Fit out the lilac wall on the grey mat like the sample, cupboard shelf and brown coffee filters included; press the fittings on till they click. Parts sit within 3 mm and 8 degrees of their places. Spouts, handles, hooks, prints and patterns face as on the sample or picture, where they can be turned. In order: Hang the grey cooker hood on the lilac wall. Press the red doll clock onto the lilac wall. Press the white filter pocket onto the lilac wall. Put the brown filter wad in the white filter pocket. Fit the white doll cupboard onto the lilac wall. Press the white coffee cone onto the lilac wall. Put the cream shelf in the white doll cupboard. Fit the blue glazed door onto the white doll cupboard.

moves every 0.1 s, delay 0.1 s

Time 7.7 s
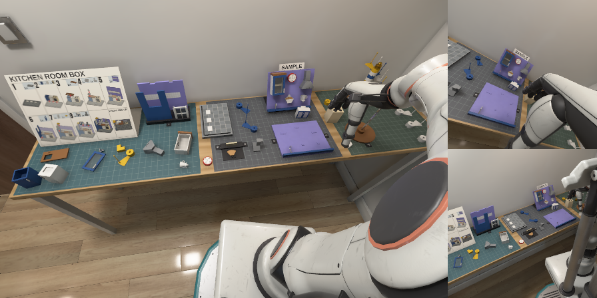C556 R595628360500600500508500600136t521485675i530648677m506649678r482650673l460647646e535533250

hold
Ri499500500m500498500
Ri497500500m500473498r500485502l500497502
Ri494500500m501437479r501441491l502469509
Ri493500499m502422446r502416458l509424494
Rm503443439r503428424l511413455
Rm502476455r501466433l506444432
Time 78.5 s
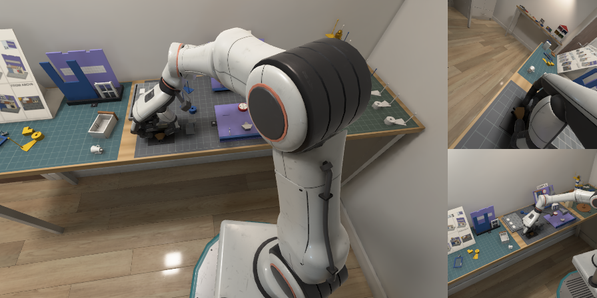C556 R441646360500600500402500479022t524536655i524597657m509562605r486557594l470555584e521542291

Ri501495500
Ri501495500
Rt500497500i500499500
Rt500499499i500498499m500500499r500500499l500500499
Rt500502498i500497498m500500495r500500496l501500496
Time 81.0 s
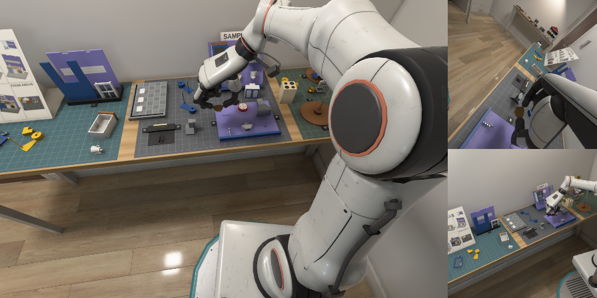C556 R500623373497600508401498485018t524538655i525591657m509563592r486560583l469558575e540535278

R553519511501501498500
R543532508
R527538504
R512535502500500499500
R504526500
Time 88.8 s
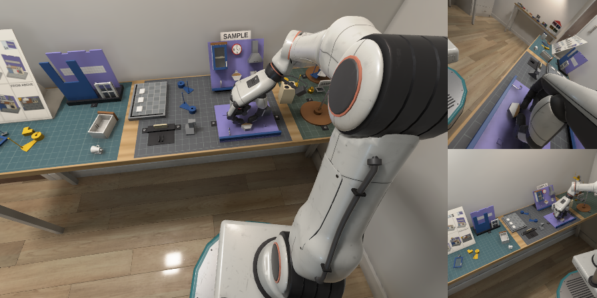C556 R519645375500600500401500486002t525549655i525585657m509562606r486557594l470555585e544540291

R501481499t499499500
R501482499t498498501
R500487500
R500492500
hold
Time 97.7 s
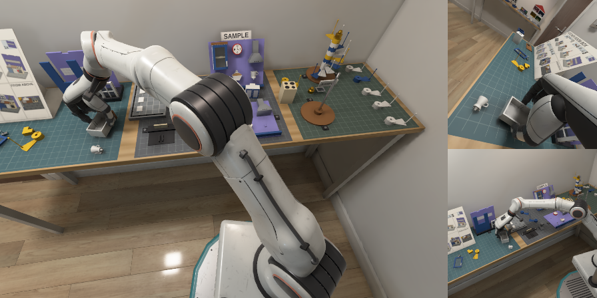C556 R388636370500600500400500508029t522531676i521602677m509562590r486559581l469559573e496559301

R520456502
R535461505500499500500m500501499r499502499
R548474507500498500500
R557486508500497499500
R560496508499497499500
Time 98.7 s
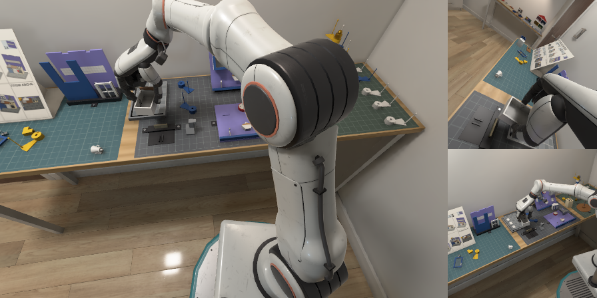C556 R440619378499600501400499498030t522531676i521602677m509564589r485561580l469559572e522542293

R560500508499495499500
R561500509499495499500
R561499509499496498500
R560500508499496498500
R561501508499496498500
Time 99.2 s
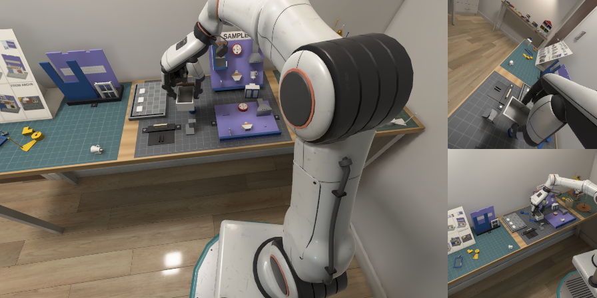C556 R470618383499600501400499491030t522531676i521602677m509564589r485561580l469559572e530541292

R560502508499497498500
R555509508499498499500
R546522506499498499500
R532531504
R516532502
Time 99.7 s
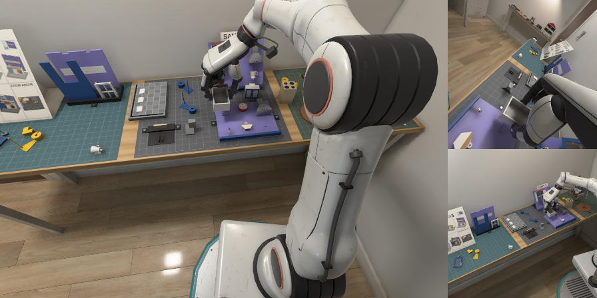C556 R497625387499600500401499487030t522531676i521602677m509564589r485561580l469559572e538541295

R506527500
R502519499
R501509498
hold
R501499499
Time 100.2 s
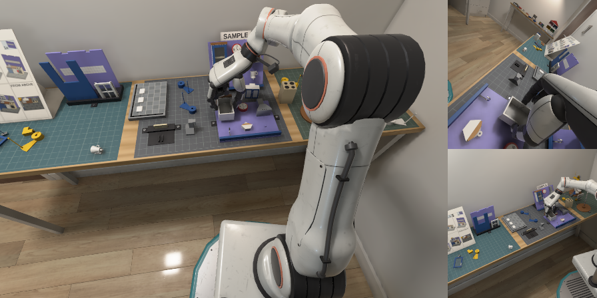C556 R500636387500600500401500486030t522531676i521602677m509564589r485561580l469559572e539543299

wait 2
R501500499
R501502499501499500500
R501503499
R501504498500499500500
R502504498500499500500
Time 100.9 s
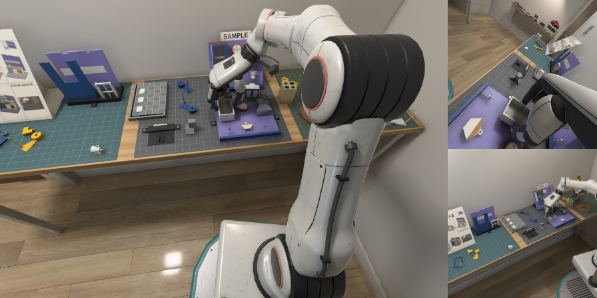C556 R500637388500600501401500485030t522531676i521602677m509564589r485561580l469559572e539543299

R501504499
R501504499t501530492
R501504499
R501505499
R500507500
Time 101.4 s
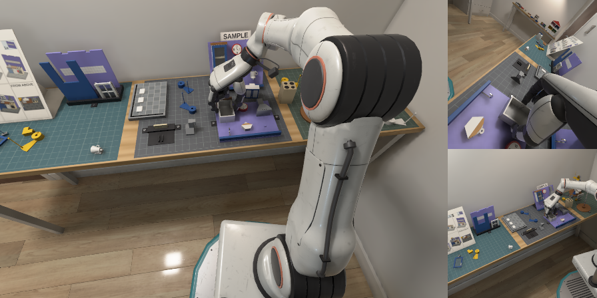C556 R501639387500600500401500485030t522531676i521602677m509564589r485561580l469559572e538544300

R500508500
R500499500
hold
hold
hold
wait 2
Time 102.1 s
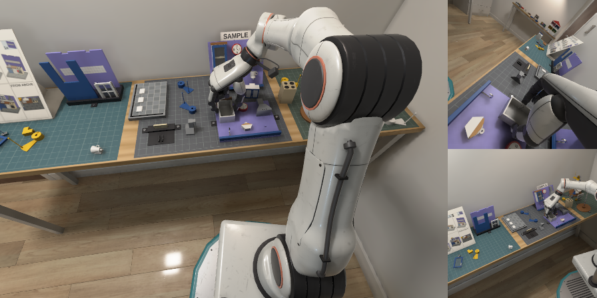C556 R501639387500600500401500485031t522530676i522602678m509564589r485561580l469559572e538544299

R500499499
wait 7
Rt502528494i504474494
Rt501513498i502488498
Rt500499500i499500500r501500500l499500500
Ri500501500
Rt500499500i500502500
Rt500499500i500502500
R501499499t500497500i500504500r499500500l501500500
Rt500495500i500505500m500498507r499499502l501500502
Rt499495500m500499508r499497509l502496505
Rt499497500m500501510r500498506l502497509
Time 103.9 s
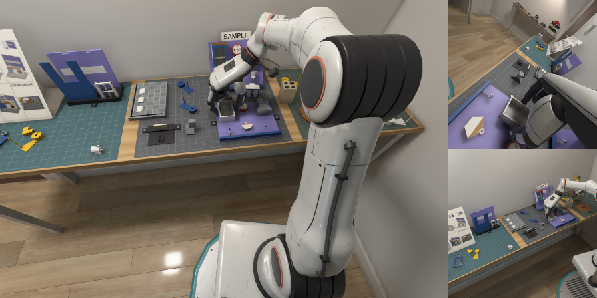C556 R501639387500600500401500485040t522524676i521608678m509562594r486559583l469558575e539543299

Rm500500509r500499504l501499504
R501496499m500499508r500498505l500500502
R501491499l500500502
R500484500m500500503
R500478499r500500503l501500502
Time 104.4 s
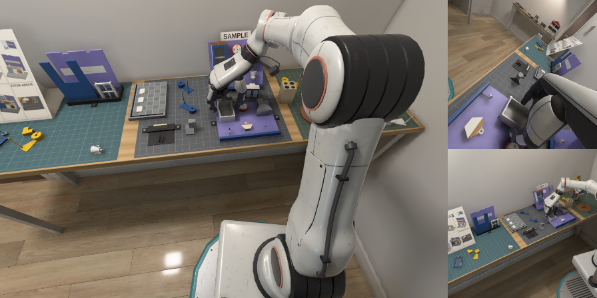C556 R501636387500600500401500485041t521523676i521609678m509562605r486556591l469556581e539543298

R500479499l501500502
R501484499r500501502l501500502
R501492499l500500502
Rl500499502
hold
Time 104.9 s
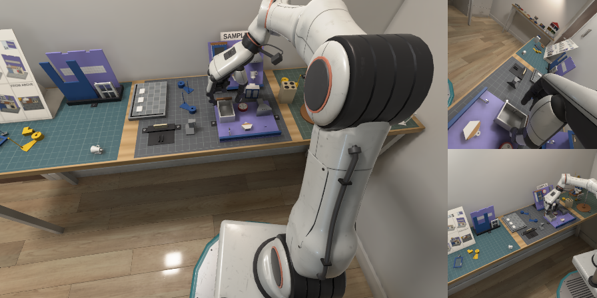C556 R501629387500600501401500484041t521523676i521609678m509562605r486557594l469556584e539542297

hold
Rl501500500
Rt500502500
R500493499t500506500i500496500
R498486498
R485484492t500505500i500496500
R469487485500501499500t500505500i500496500
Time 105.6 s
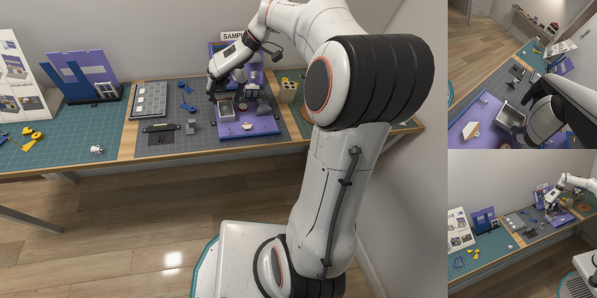C556 R500626387500600501401500485036t521527676i521606678m509562605r486557594l470555585e539542296

R455492480i500496500
R448496478501502500500t500501500i500499500
R446499476501503501500t501509499i501492499m500500498r500500498l500501498
R446499475500503501500t501500500i500498500m500499500r501500500l500501500
R445499475500503501500t501507499i501493499m500500498r500500499l500500499
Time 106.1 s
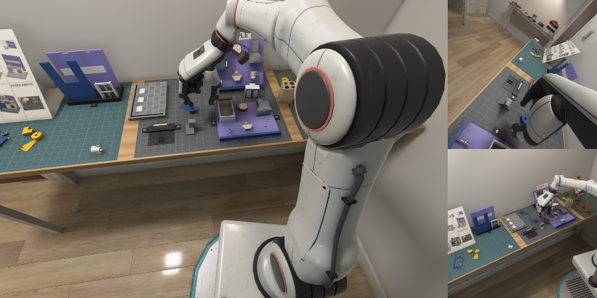C556 R476623377502600501401502488028t521532676i522602678m509562605r486557593l470555584e533539288

R446499476501504502500t500496501i499502501m500500501r500500501l500499501
R446499476501504502500
R445499476501504502500
R446500476500504502500t500498500
R445500475500504502500
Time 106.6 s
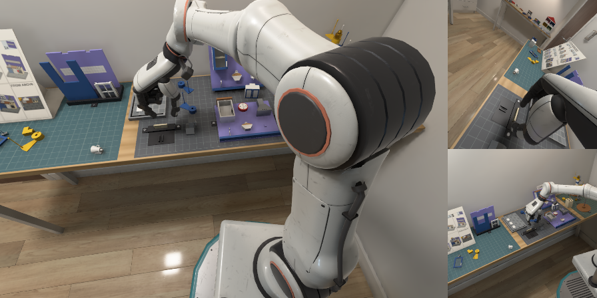C556 R443623363502600500400502495028t521532677i521601678m509562605r486557594l469555584e525538282

R445500476501504501500
R446499477501504501500
R445499476501503502500
R444499476501503502500
R448500478
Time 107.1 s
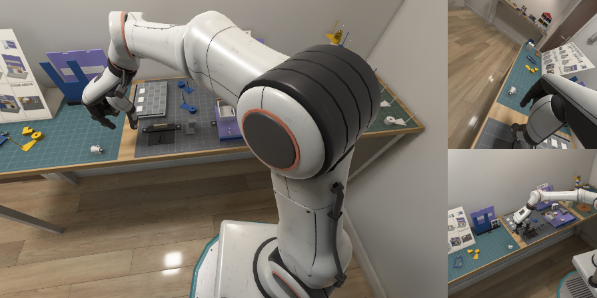C556 R415623351502600500400502502028t521532677i521601678m509562605r486557594l469555584e517540282

R452503479500502502500
R464511484
R477519490
R490521496
R498515499
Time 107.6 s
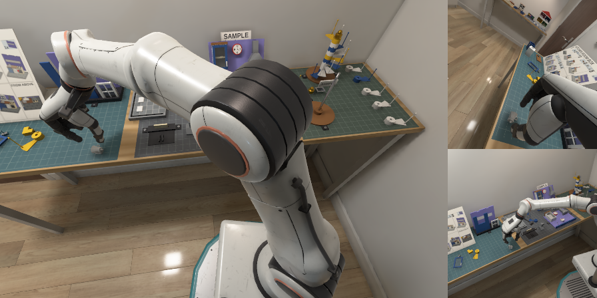C556 R393628342502600500400502505028t521532677i521601678m509562605r486557594l469555584e506544284

R501509500
hold
hold
hold
hold
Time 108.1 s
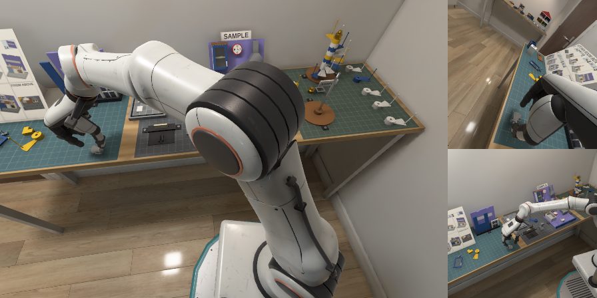C556 R392633341501600500400501505028t521532677i521601678m509562605r486557594l469555584e505545284

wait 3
R500504502
R500508503500501501500
R500512504
R500513503
R500515502501501500500
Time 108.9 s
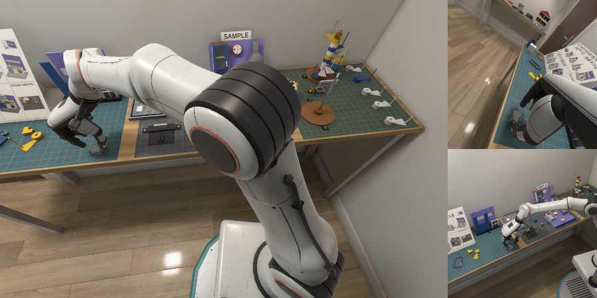C556 R392637343500600500400500505028t521532677i521601678m509562605r486557594l469555584e504546286

R500514500
R501510499
R501506500
R501502500
hold
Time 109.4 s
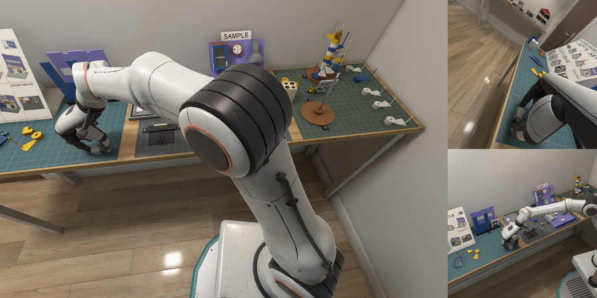C556 R391643343500600501400500506028t521532677i521601678m509562605r486557594l469555584e503547286

hold
hold
Rt500503500i500496500
Rt500506500i500494500
Ri500494500
Rt500505500i500494500
